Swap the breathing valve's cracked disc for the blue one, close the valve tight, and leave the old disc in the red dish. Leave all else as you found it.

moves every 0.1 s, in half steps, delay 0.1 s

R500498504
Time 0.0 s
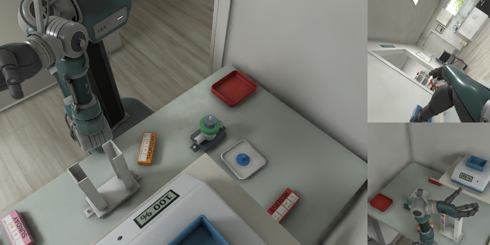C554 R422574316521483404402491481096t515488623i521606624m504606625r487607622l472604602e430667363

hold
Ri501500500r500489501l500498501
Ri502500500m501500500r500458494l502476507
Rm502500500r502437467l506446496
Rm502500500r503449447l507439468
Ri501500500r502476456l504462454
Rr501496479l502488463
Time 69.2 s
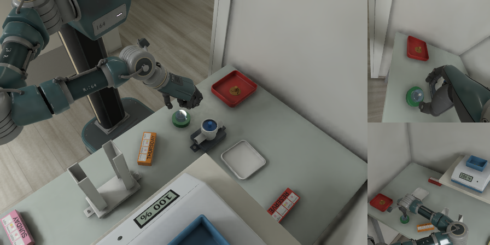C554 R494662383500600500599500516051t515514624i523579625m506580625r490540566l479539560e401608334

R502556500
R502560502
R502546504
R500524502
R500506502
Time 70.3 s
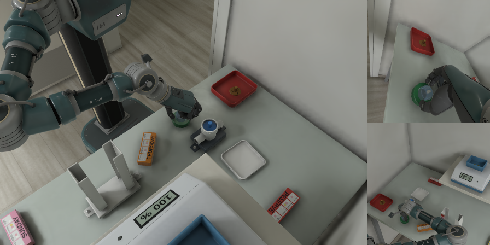C554 R495675383500600500599500516043t515518625i523575625m506576625r490540566l479539560e402615335

Rt500504500i500495500m500495500
Rt500504500i500495500m500495500
Rt500505500i500495500m500495500
Rt500505500i500495500m500495500
Rt500500499i501500500m500495500
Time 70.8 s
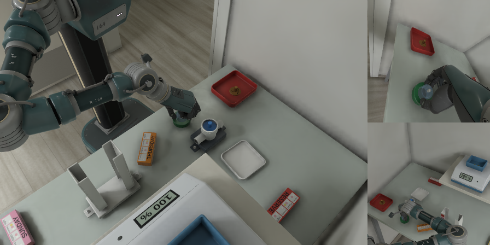C554 R495675383500600500599500516032t515522625i523569626m506568625r490540566l479539560e402615335

Rt500504499i500498499m500499499
Rt501510498i500496499m500498499r500500498l500500498
Rt501515497i499493498m500496498r500500497
R500492502t501511498i499495499m500496499r500500497l501500497
R500478502i499494499r500500497
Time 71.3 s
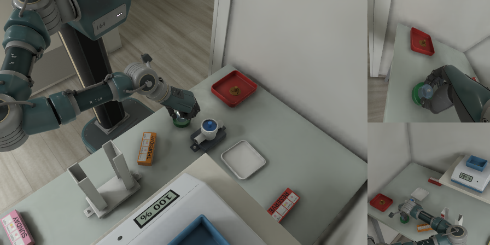C554 R495675383500600500599500516029t515524624i524568625m506567625r490540564l478539558e402615335

R500466502t501510498m500495498r500500497l501501497
R500462504r500500497e498472498
R500470504t501511498i499494498r500500497l500500498e502478500
R500482504r500500497l500500498
Rl500500498
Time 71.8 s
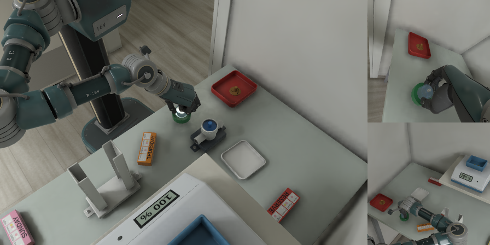C554 R495668383500600500599500516029t515524624i524568625m506567625r490540560l479540554e401610334

R500500502t501512498i499494499r500501498l500501498
Rl500501498
Rt501513497i499493499r500501498
Rm500495498r499501499l500501499
R500490502500492500500l500501499
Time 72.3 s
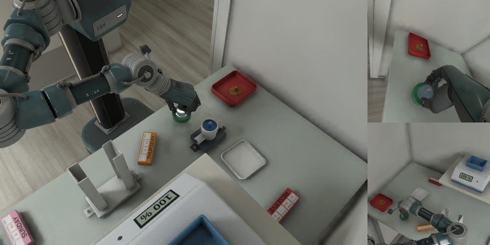C554 R495668383500600500599500516028t515524624i524568626m506567625r490541557l478541552e401610334

R500472502500480500500m500494498r499502499
R500446502498460500500i499492498
R502424500498438502500t500513497
R515420491500424502500
R532434476502418500500
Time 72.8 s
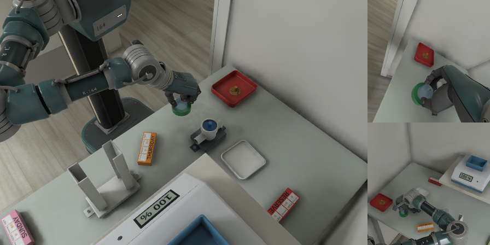C554 R495656382499600499588501547028t515525624i524568626m506567625r489543556l478542551e401606334

R551458462502416500500
R566480447502414500500
R570498443500416500500
R566512447500418498500e626514535
R549522461500430498500e606506538
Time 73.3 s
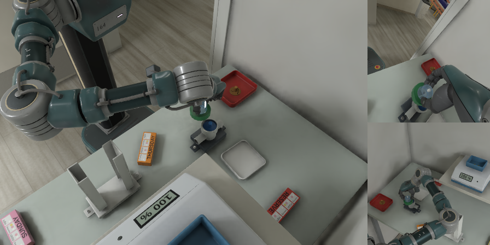C554 R510649370499600500534500594028t514525624i524568626m506567625r489543556l478542551e422608337

R526530480500450498500e570508529
R506532494498474500500e533516516
R498526500496490500500t502514497
R500522500
R500522502
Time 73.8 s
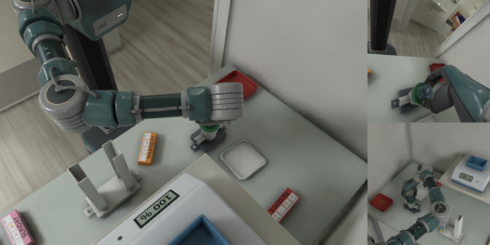C554 R515656366500600500503500600028t515525624i524568626m506567625r489543556l478542551e438611343

R500516502
hold
R500502502
hold
hold
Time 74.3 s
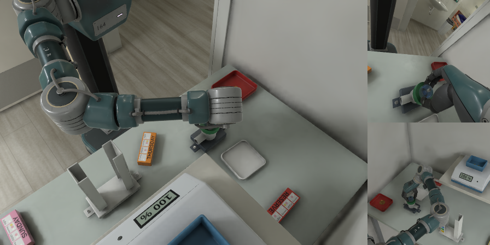C554 R515659365500600500503500600028t515525624i524568625m506567625r489543556l478542551e437613343

hold
R500498504500498500500t501510498i499494499m500495499
Rt500503500i500498500m500498500
R500498502500498500500t500499500i500501500m500501500
R500498502500498500500t500499500i500501500
R500498502500496500500t500499500i500502500m500502500
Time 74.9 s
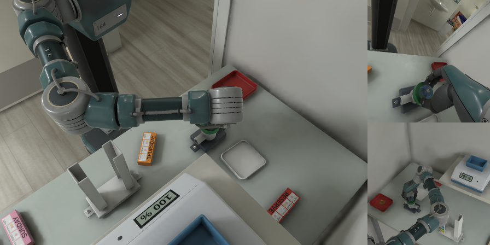C554 R515659365500600500502500600031t515523625i524569626m506568625r489543556l478542551e438613343

Rt500498500i500503500m500503500
R500500504500498500500t500495500i500507500m500506500r500499501l500499501
R500500504500498500500t500490500i499511500m500511500r500499502
R500500502500496500500t500486500i499514500m500515500r500498506l501498505
R500502502t500486499i500514499m500515500r500499504l501499503
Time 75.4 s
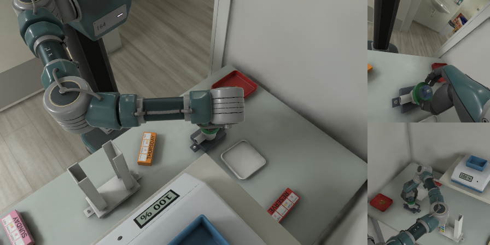C554 R515659365500600500499500600047t515516625i524578626m506577625r490542557l478541552e439613344

R498516502500504500500l501499506
R498530502500510500500t500495500r501498503
R498524502i500501500r501498503l500499504
Rr500499503
hold
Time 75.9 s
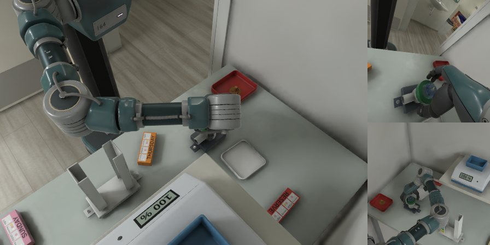C554 R515663365500600500503500600071t515504625i524590625m506590625r491539563l478539559e438615343

Rr500501501
Rt500502500i500496500m500497500r500501502
R500500502498502500500t500507500i500491500m500492500l501500500
R500500502498506500500t500511500i500487500m500488500
R500498502500518500500t500510500i500494500m500490500
R500498502500536500500t500498500i499500500m500499500e467498486
R500500500500566500500t501507500i499496500m500497499r500500499l500500499
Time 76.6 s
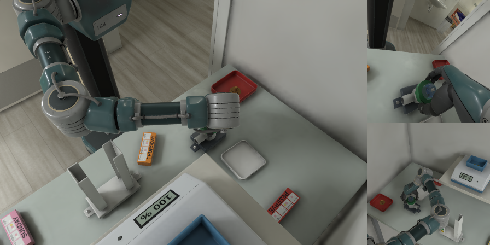C554 R515663366500600500508500600055t515511625i524580625m506581626r490540566l479539559e436615343

R502500500500590500500t502521497i499489499m500490498r500500497l500500498e424488470
R502500500500602500500t503534492i499482497m499484495l501500497
R502498500500602500500i498482497m499484496r500500497
R502498502500594498500t502533491i498478496m499480495r500500497l501501497
R502498502500586498500t501531493i498479497m500482496r500500497e464448493
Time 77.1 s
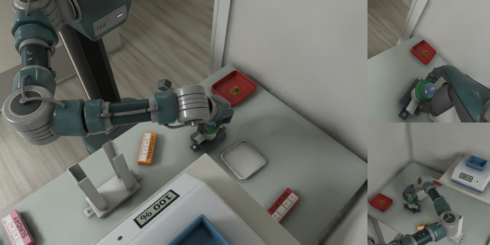C554 R515664365499600500573501568051t516514624i524580625m506580625r490540563l479539557e419612337

R504498500500580500500t500528494i498481497m500484497r500500497l500500498
R502498500500578500500t500526495i498485498m500488497r500500497l500500498e492476499
R502498498500580500500t500522496i498488498m500490498l500500498
R502500498500584500500t500518498i499490499m500493499r500501498l500501498e518504503
R502500498498590500500t499516498i499491499m500494499r500501498
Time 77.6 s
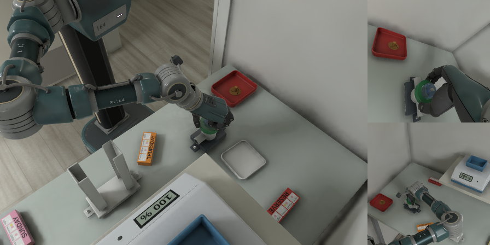C554 R515664366500600501600500503051t516512625i524578626m506578625r490540559l479540553e414604336

R502498498498596500500t499515498i499492499l500501499
R500500498500602500500t499519498r499501499l500501499
R500500500500606500500t500523497i498491499m500493498
R500500500500608502500t501525496i498490498m500492498r499501499e590502533
R500500500500608502500t502526496r500502499
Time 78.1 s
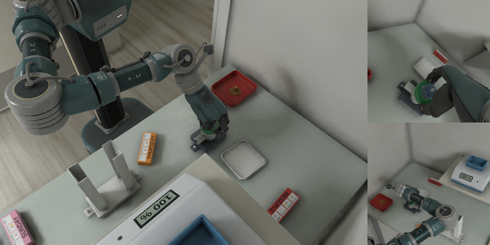C554 R516664365501600501569500427052t514510624i524577625m506577625r490541557l478541551e428605339

R500500500500608502500t503525496e589496545
R500500502500606502500m500492498e584460552
R500500504500606504500e580434560
R500498504500606502500e572442561
R498500504502606502500e562458559
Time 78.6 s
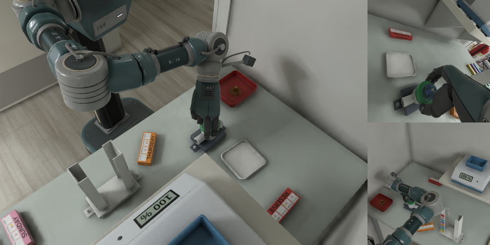C554 R515664365501600500482500402052t512511624i523577625m506578625r490543556l478542551e449598351

R498498504502600502500t506524497i499489499m500490498e548470552
R500498504502582502500e539482543
R500498504502558500500t506525496e526490528
R500498502502530500500t505523497
hold
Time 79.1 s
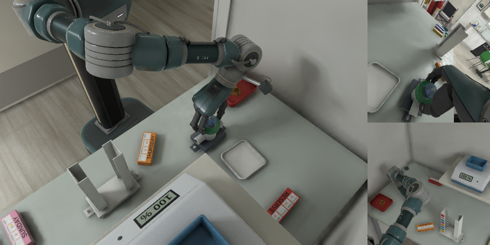C554 R515664365500600499419500442052t513512624i524578626m506579625r490543556l478542551e460591362

hold
R502500504t504519497i499490498m500492498
R502500504500498500500t502508500i500496500m500496500
R502498504502496500500t500499500i500501500m500501500
R502498504502496500500i500501500
